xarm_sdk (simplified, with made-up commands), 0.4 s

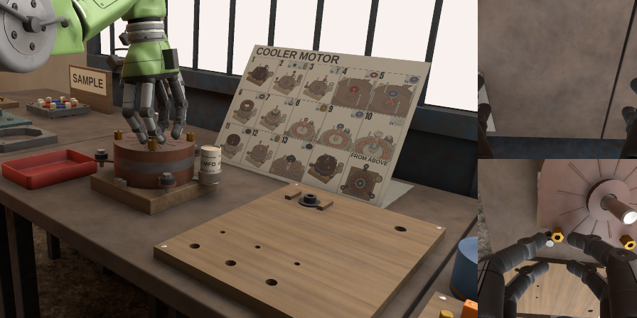R 383 -3 115, 8 -15 -98, 88 47 0, 22, tips 19 -19 147, 18 19 147, -18 19 146, -18 -19 147. L 522 358 125, 0 0 -100, -31 95 0, 126, tips 19 86 139, 18 -86 139, -18 -86 139, -18 86 139. Base. Camera 81 -681 307, 54 79 -30, 83 -55 6
right.set_servo_cartesian([383.1, -2.9, 115.0, -179.9, 10.0, 118.1])
right.set_gripper_position(146)
right.move_thumb(18.8, -18.8, 146.9)
right.move_index(18.4, 18.9, 146.6)
right.move_middle(-18.4, 18.6, 146.4)
right.move_ring(-18.4, -18.6, 146.7)
left.set_servo_cartesian([521.8, 357.6, 125.1, -179.7, 0.1, -161.8])
left.set_gripper_position(850)
left.move_thumb(18.8, 86.1, 139.2)
left.move_index(18.4, -86.1, 139.1)
left.move_middle(-18.4, -86.1, 139.2)
left.move_ring(-18.4, 86.1, 139.0)
base.move(0.0, 0.0, 0.0)

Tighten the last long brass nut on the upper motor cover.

right.set_servo_cartesian([392.0, 9.1, 115.0, -179.9, 9.9, 172.4])
right.move_thumb(18.7, -18.7, 146.9)
right.move_index(18.4, 18.9, 147.0)
right.move_middle(-18.4, 18.9, 146.5)
right.move_ring(-18.4, -18.2, 146.2)
left.set_servo_cartesian([522.1, 357.5, 125.1, -179.8, 0.1, -161.8])
left.move_thumb(18.8, 86.7, 138.9)
left.move_index(18.4, -86.7, 139.3)
left.move_middle(-18.4, -85.4, 139.7)
left.move_ring(-18.4, 86.5, 139.1)
